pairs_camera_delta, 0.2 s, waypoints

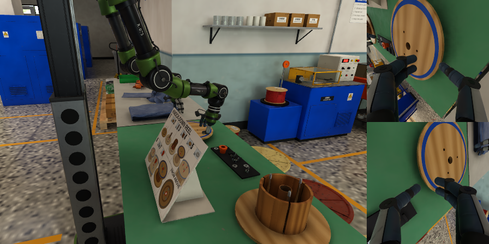R 108 34 1227, -26 54 80, -5 -83 55, 28, tips 0 -23 145, 12 22 146, -12 22 147. L -28 -61 1526, 25 93 -27, -32 35 88, 44, tips 0 31 146, 12 -30 146, -12 -30 146. Base. Camera 1385, 1 -93 -36

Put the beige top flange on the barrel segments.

R: position x=-12 y=+0 z=+39 rotation rx=+6.3 ry=-8.0 rz=-11.8 grip=+1 thumb thumb_x=+0 thumb_y=-1 thumb_z=+0 index index_x=+0 index_y=+1 index_z=+0 middle middle_x=+0 middle_y=+1 middle_z=+0 | L: position x=+0 y=+0 z=+0 grip=-1 thumb thumb_x=+0 thumb_y=+0 thumb_z=+0 index index_x=+0 index_y=+0 index_z=+0 middle middle_x=+0 middle_y=+0 middle_z=+0 | base forward=+0 left=+0 turn_left=+0.0
